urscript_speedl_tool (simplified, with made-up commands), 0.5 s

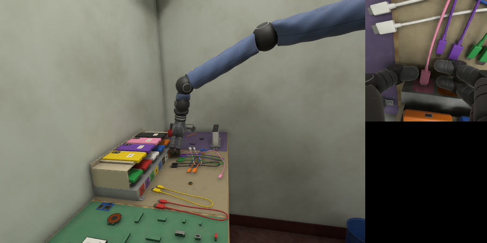R -53 384 916, -16 98 6, -16 4 -99, 27, tips 0 -24 159, 15 22 160, -15 29 161. Base. Camera 1200, -1 23 97, 100 5 0

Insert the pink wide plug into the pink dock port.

speedl(in_tool([0.000, 0.001, 0.000, 0.00, 0.00, 0.00]), a=5)
rq_move(231)
set_thumb([0.000, 0.008, 0.000])
set_index([0.000, -0.014, 0.000])
set_middle([0.000, -0.016, -0.001])
set_base([0.000, 0.000, -0.002])
